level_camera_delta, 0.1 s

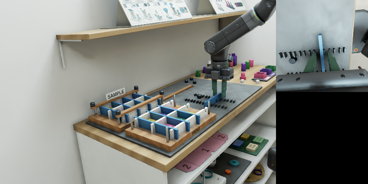R 332 373 1048, 0 100 0, 72 0 -69, 30. Base. Camera 414, -3 30 95, 100 9 0

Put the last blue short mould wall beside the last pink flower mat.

R500502500500500500500 B500500500
